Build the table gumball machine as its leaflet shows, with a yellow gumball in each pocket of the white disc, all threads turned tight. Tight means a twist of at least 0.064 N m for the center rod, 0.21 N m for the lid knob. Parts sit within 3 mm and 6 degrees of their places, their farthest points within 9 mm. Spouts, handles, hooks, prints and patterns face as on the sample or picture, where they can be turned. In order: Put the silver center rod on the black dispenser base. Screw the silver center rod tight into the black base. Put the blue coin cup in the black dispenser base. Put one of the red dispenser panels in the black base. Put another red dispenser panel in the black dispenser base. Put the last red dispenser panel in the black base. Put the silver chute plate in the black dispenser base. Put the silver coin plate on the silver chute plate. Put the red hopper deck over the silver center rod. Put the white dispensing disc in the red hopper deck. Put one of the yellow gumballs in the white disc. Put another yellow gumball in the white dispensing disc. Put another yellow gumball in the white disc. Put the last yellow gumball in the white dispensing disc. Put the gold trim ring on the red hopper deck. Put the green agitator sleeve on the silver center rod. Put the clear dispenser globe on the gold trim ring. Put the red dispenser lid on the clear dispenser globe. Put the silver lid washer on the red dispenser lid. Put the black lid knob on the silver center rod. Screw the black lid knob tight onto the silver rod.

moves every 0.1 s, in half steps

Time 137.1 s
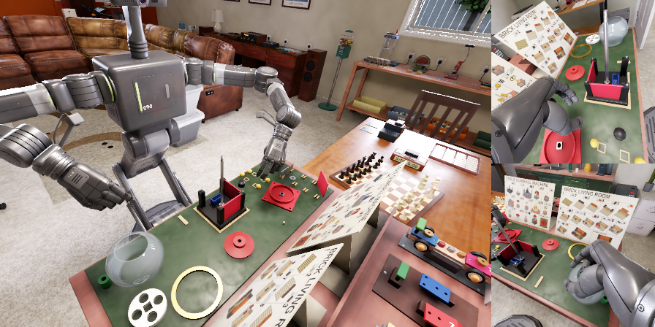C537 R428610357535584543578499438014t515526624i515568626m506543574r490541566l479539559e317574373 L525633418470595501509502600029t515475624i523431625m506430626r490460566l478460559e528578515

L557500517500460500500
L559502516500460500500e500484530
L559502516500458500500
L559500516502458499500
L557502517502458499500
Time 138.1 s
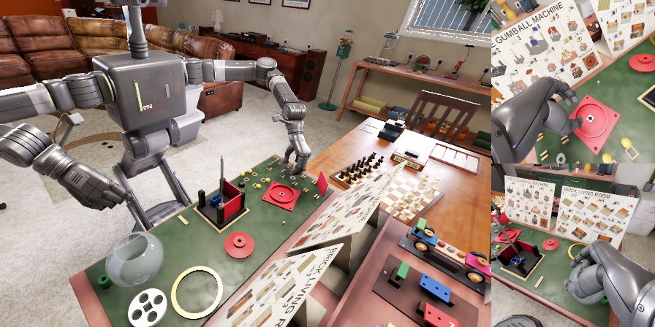C537 R428610357535584543578499438014t515526624i515568626m506543574r490541566l479539559e317574373 L552635424476595483445501584029t515475624i523431625m506430626r490460566l478460559e528571526

L558500515502458499500e498478496
L556504515502458499500
L556500515500458500500
L555504516500458500500
L557504517502458499500
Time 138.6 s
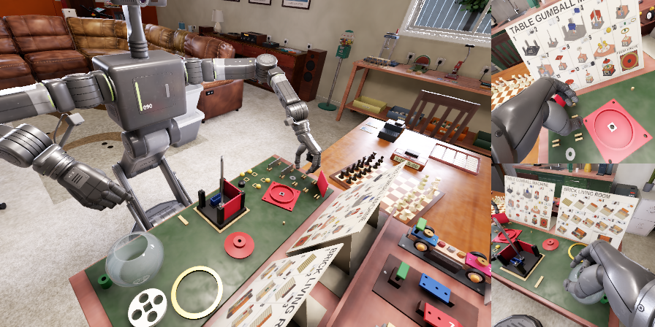C537 R428611357535584543578499438014t515526624i515568626m506543574r490541566l479539559e317574373 L568635428484596476418500557029t515475624i523431625m506430626r490460566l478460559e528567524

L555504518502458499500
L555504518501458497500
L555504516499458498500
L555504516500458500500e501496471
L555506516500458500500
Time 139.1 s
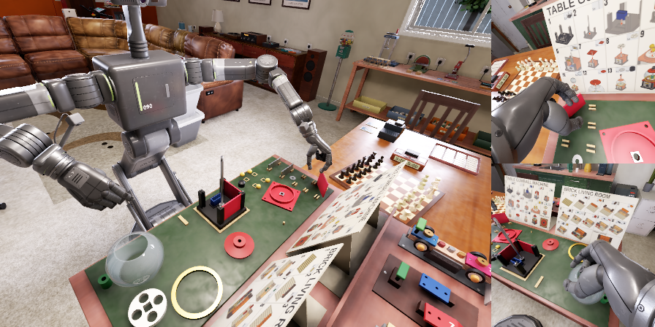C537 R428610357535584543578499438014t515526624i515568626m506543574r490541566l479539559e317574373 L580637431492596473404500528029t515475624i523431625m506430626r490460566l478460559e528567520

L552506515502460499500
L545512514502466499500
L538516512502472499500
L528518510500480500500
L518518507499486498500
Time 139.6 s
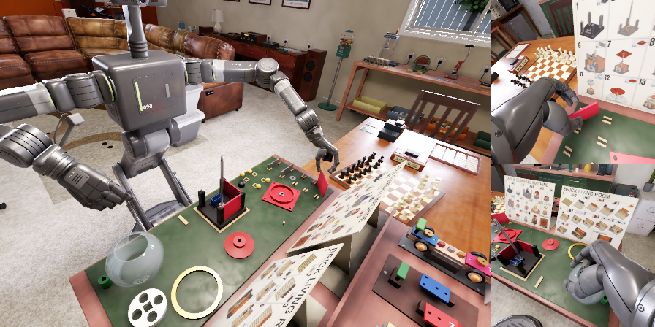C537 R429611357535584543578499438014t515526624i515568626m506543574r490541566l479539559e317574373 L592641434500596472400500500029t515475624i523431625m506430626r490460566l478460559e528569513

L509516505499492498500
L503512503
L501506502
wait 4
L498498501
hold
hold
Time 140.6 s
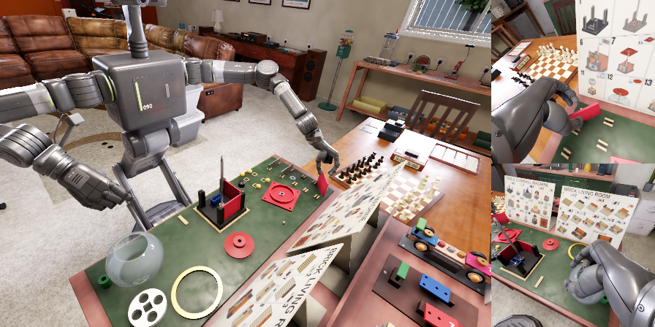C537 R428611357535584543578499438014t515526624i515568626m506543574r490541566l479539559e317574373 L592643435501596472400501497029t515475624i523431625m506430626r490460566l478460559e528571511

hold
L498504501t500496500i500505500m500506500
L498510501
L501522502t500496500i500505500m500506499
L501528502500498500500t500496500i500505500m500506499
L500528500t500496500i500505500m500505500
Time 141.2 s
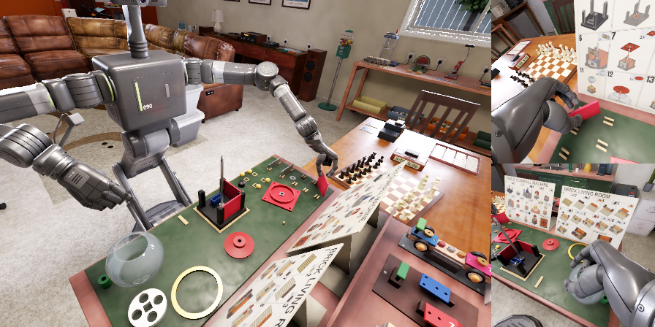C537 R428611357535584543578499438014t515526624i515568626m506543574r490541566l479539559e317574373 L593647435502596472400501497018t515470624i523438626m506438625r490460566l478460559e528573510

L498518501t500496500i500506500m500504500
L499508503500500500500t500496500i500506500m500505500
Lt500496500i500506500m500505500
Lt500496500i500506500m500505500
Lt500496500i500505499m500505500
